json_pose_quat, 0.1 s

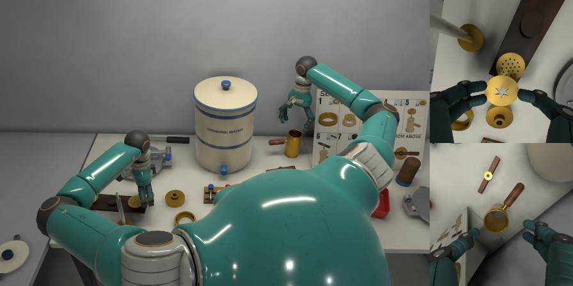R 477 -489 147, 0 0 -100, 95 32 0, 74, tips 0 -46 146, 12 45 147, -12 45 147. L 496 116 52, 1 1 -100, 98 -22 1, 45, tips 0 33 130, 12 -29 131, -12 -29 131. Base. Camera -262 311 906, 66 -40 -64, -51 -86 1
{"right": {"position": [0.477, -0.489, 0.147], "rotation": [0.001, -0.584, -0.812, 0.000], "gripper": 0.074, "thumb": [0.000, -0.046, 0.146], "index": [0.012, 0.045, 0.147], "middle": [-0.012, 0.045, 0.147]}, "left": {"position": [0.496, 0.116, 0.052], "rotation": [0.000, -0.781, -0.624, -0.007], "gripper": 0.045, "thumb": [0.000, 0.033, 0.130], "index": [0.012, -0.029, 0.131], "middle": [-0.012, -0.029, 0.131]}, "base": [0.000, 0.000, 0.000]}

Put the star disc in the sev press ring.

{"right": {"rotation": [0.002, -0.584, -0.812, 0.000], "thumb": [0.000, -0.047, 0.146]}, "left": {"position": [0.452, 0.077, 0.056], "rotation": [-0.004, -0.743, -0.669, -0.005], "gripper": 0.030, "thumb": [0.000, 0.029, 0.130], "index": [0.012, -0.028, 0.130], "middle": [-0.012, -0.026, 0.130]}}
